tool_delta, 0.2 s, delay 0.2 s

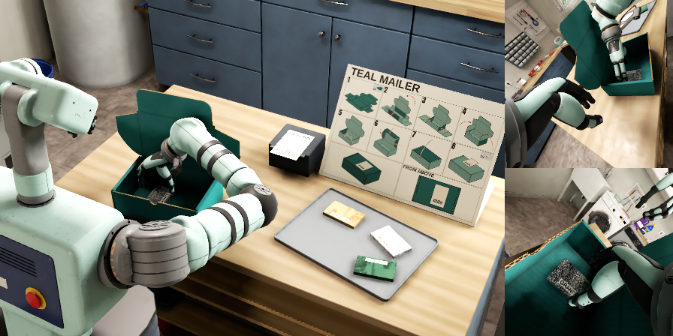R -265 1128 1364, 0 100 0, -94 0 35, 69, tips 13 -1 105, 18 80 105, 3 80 106. L -450 1007 1438, 10 99 -11, -92 5 -39, 24, tips 13 -21 105, 18 -58 106, 3 -57 105. Base. Camera 1178, -1 62 79, 100 2 0

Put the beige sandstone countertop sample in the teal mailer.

R502433439500500499501t500500500i500501500m500501500 L500500500500500500500t500500499i500500500m500499501 B500500500
